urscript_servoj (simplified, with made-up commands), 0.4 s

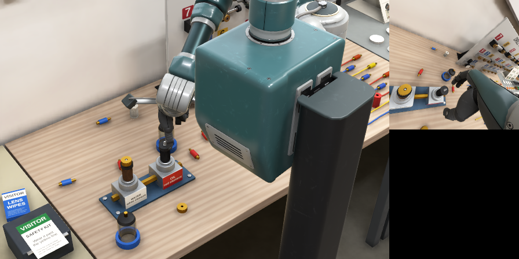R joints 88 21 -127 127 -132 95 -26, 382 -65 184, -1 -1 -100, 79 -62 -1, 62, tips 15 8 124, 24 85 125, 6 85 125, -10 40 66, -21 39 59. Torso joints 858. Base. Camera -480 708 1136, 55 -55 -63, -71 -71 1
servoj([1.5443, 0.3684, -2.2116, 2.2192, -2.3062, 1.6647, -0.4467])
rq_move(90)
set_thumb([0.015, 0.008, 0.124])
set_index([0.024, 0.085, 0.125])
set_middle([0.006, 0.085, 0.125])
set_ring([-0.010, 0.040, 0.066])
set_little([-0.021, 0.039, 0.059])
set_torso([0.858])
set_base([0.000, 0.000, 0.0000])

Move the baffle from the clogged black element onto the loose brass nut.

servoj([1.5473, 0.4023, -2.2595, 2.1555, -2.3805, 1.5701, -0.5401])
rq_move(91)
set_ring([-0.010, 0.040, 0.065])
set_little([-0.021, 0.039, 0.060])
set_base([0.000, 0.000, -0.0001])
